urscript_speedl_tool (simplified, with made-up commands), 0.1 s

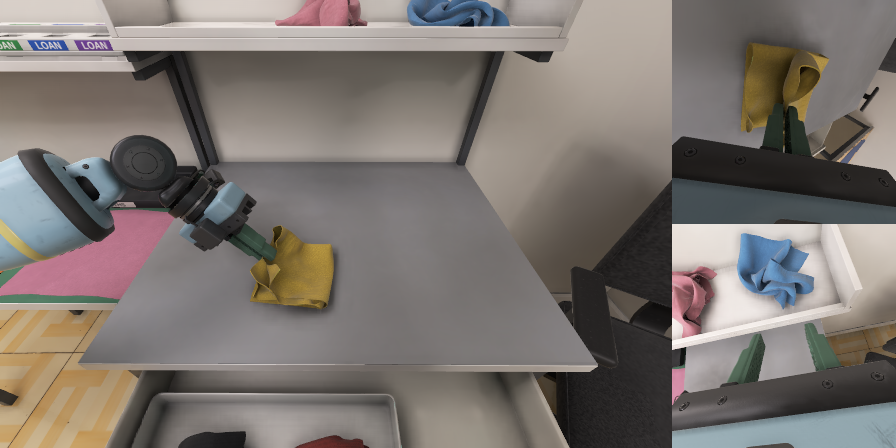R 231 -52 447, 0 71 71, 100 0 0, 50. L -117 346 310, 64 77 -6, 76 -64 -7, 5. Base. Head 0 42. Camera 522, 0 67 74, 100 0 0

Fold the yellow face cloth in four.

right: speedl(in_tool([0.000, 0.000, 0.000, 0.00, 0.00, 0.00]), a=5)
right: rq_move(139)
left: speedl(in_tool([-0.002, -0.067, 0.032, -0.06, 0.00, 0.00]), a=5)
left: rq_move(246)
set_base([0.000, 0.000, 0.00])
set_head([0.00, 0.00])
